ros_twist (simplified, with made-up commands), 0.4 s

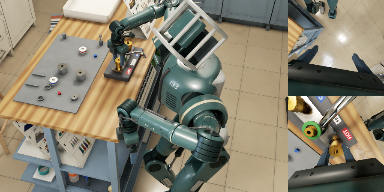R 243 -458 85, 0 0 -100, -53 84 0, 40. L 343 237 257, 0 0 -100, 0 100 0, 110. Base. Camera 529 1164 1485, -18 -68 -71, -97 25 0

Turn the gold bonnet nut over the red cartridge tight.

right_twist: {linear: {x: 0.001, y: 0.000, z: -0.001}, angular: {x: 0.00, y: 0.01, z: 0.08}}
right_gripper: {position: 0.051}
left_twist: {linear: {x: 0.000, y: 0.000, z: 0.000}, angular: {x: 0.00, y: 0.00, z: 0.00}}
left_gripper: {position: 0.110}
cmd_vel: {linear: {x: 0.000, y: 0.000}, angular: {z: 0.000}}
